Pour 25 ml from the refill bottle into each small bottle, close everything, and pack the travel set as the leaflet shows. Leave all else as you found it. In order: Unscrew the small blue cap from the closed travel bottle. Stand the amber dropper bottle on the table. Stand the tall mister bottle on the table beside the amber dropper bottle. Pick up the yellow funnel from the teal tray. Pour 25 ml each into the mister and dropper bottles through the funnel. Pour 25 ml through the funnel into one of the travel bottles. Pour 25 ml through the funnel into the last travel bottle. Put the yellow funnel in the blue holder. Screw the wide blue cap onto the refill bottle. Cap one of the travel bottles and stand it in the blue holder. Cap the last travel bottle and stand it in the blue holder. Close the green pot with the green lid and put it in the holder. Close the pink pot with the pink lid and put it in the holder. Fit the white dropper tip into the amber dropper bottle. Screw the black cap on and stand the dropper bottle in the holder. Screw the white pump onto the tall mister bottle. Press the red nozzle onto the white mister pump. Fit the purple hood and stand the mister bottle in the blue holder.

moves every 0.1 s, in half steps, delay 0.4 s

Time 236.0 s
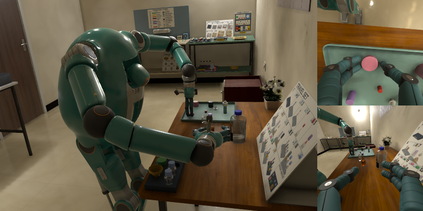C520 R542606477532515593595500467051t500466645i512534647m488533646e453571430 L532639607500600499523501597041t500530646i512471647m488471647e514553675

Lt500494498i500504499m500505499
Lt500484494i500511496m500512496
Lt500474490i500518494m500519493
L500504502t500474489i500520493m500521493
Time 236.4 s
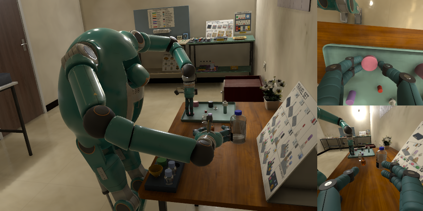C520 R542606477532515593595500467051t500466645i512534647m488533646e453571430 L532639607500600500523500597034t500526646i512475647m488475647e514553675

L500502502m500521493
L500490502500498500500
L503474506
L508458517500494500500
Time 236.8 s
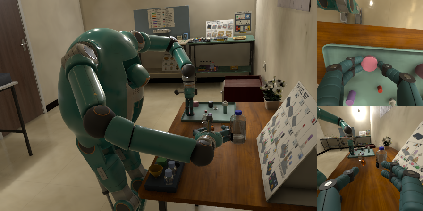C520 R542606477532515593595500467051t500466645i512534647m488533646e453571430 L532639607500600500523500597030t500523645i512477646m488476646e514554675

L514450533500488500500
L523454554500480500500
L531466571500474500500
L536478580500470500500
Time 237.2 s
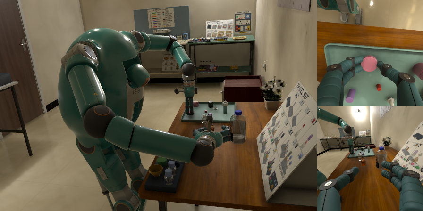C520 R542606477532515593595500467051t500466645i512534647m488533646e453571430 L532636608500600500523500597029t500523645i512477646m488476646e514552675

L536486582500468500500
L534498581500470500500
L531508571500474500500
L522514552500482500500
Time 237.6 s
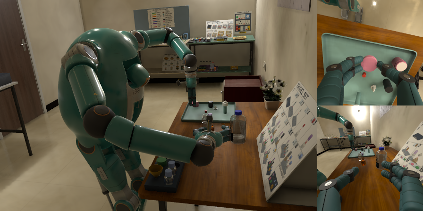C520 R542606477532515593595500467051t500466645i512534647m488533646e453571430 L537627619500600500509500600029t500523645i512477646m488476646e508538681

L514514531502488500500
L506508515502494498500
L500504504
hold
